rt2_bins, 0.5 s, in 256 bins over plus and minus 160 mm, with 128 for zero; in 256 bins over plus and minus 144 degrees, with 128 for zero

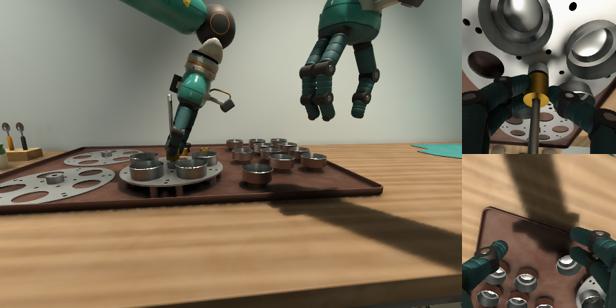R 519 45 147, 0 0 -100, -83 56 0, 66, tips 0 -42 146, 12 41 147, -12 41 147. L 490 334 69, -20 31 -93, -81 -58 -2, 16, tips 0 16 144, 12 -16 146, -12 -17 146. Base. Head 27 13. Camera 177 43 150, 87 45 -22, 46 -89 0

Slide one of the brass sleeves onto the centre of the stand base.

0 128 128 128 128 128 128 121 128 128 128 128 128 128 128 128 128 128 128 125 128 128 128 207 128 144 134 128 114 132 128 112 132 128 128 128 128 128
